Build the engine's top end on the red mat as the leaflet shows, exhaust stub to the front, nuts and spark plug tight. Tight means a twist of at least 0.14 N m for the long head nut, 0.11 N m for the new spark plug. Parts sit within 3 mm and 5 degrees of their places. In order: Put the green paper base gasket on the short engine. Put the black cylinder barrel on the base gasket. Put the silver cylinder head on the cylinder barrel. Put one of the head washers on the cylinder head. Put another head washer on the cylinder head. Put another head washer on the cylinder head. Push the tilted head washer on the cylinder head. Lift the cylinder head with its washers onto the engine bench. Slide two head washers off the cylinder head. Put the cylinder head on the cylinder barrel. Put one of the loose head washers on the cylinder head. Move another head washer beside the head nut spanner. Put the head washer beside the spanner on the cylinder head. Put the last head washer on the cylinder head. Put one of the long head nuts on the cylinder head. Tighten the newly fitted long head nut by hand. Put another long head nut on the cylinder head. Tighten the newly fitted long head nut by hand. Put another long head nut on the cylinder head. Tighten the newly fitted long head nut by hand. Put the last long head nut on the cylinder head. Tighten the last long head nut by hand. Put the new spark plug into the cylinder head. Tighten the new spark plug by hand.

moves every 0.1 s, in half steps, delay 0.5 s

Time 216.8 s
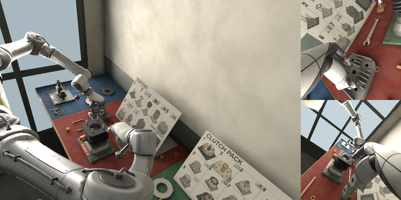C535 R483665402480594527445466576073t509490633i516612634m507547581r489543571e494589296 L443718511500600500400500499030t513483634i516419635m506453580r489457571e348621535

L498466499t502476495m500500497r500499497
L497464496t501476494m500500497r500499497
L499468497t501476494m500500497r500499497
Lt501476495m500500497
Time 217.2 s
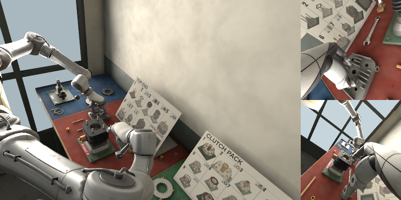C535 R483665402480594527444466576073t509490633i516612634m507547581r489543571e494589296 L442718511500600500400500498025t514479634i517422635m507453576r489457567e347621535

Lt501476495m500499497r500499498
Lt501476494
Lt501476494r500498499
L497486492t501476494
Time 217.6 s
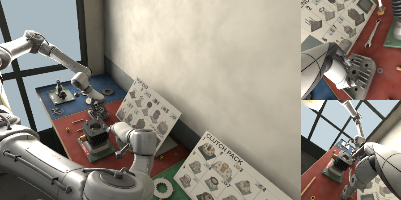C535 R483665402480594527444466576073t509490633i516612634m507547581r489543571e494589296 L442713511500600500400500499025t514479634i516422635m507453572r489456563e346618535

L500470482t501476494
L503448468t501476494
L504432457t501476494
L506422449t501476494
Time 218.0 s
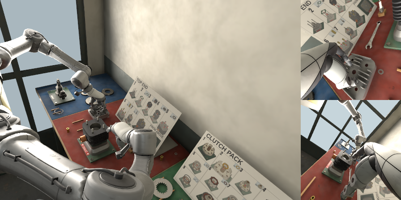C535 R483665402480594527445466576073t509490633i516612634m507547581r489543571e494589296 L443711511500600500400500499026t514479634i516422635m507452568r489455561e346617535

L504420448t501476494
L507418447t501476494
L507420447t501477494
L507418447t501477494
